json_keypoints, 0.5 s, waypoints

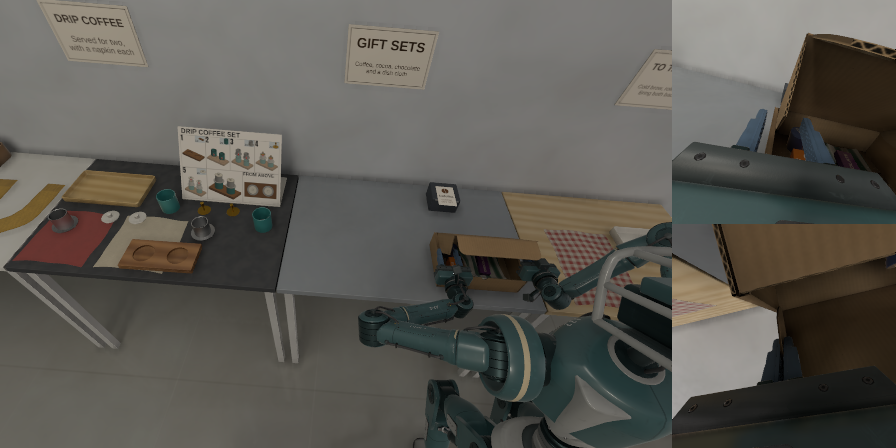R 493 -51 134, 96 2 -28, -2 100 0, 2. L 477 222 123, 100 2 -5, 2 -100 2, 47. Base. Camera -259 616 1058, 66 0 -75, 7 -100 5
{"right": {"points": [377.8, -53.1, 167.4, 493.3, -61.9, 133.9, 492.8, -39.4, 134.0]}, "left": {"points": [357.2, 218.8, 129.1, 477.8, 188.2, 123.2, 476.2, 255.1, 122.2]}, "base": [0.0, 0.0, 0.000]}

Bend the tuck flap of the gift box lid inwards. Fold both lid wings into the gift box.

{"right": {"points": [380.2, -53.4, 166.4, 494.6, -61.1, 129.7, 494.2, -40.9, 129.8]}, "left": {"points": [344.2, 315.2, 154.7, 450.7, 248.9, 133.8, 468.7, 331.3, 134.5]}, "base": [-0.6, 0.7, 0.000]}
